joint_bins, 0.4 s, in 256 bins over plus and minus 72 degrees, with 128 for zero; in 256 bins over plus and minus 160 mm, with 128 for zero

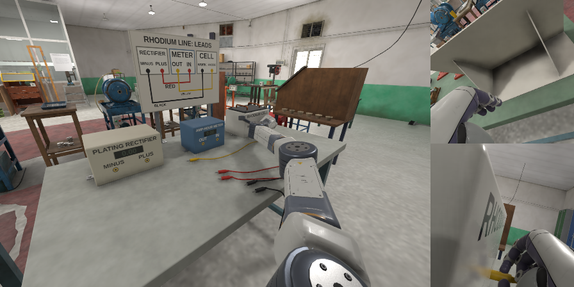R joints 102 78 -111 35 14 -45 112, 403 -1004 35, 25 -73 -63, -30 -68 67, 0, tips 14 37 105, 19 57 108, 6 45 63, -10 43 56, -22 42 51. L joints 5 101 45 114 103 -97 31, 377 393 177, 0 0 -100, -100 0 0, 96, tips 15 12 123, 21 -106 124, 4 -106 125, -13 -107 122, -28 -104 102. Torso joints 387. Head -55 23. Camera 101 -76 334, 52 -76 -39, -82 -57 0

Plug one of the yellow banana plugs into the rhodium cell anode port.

129 130 128 130 127 128 128 0 128 128 128 128 128 128 128 128 128 128 128 128 128 128 128 128 128 128 128 128 128 128 255 128 128 128 128 128 128 128 128 128 128 128 128 128 128 128 128 128 128
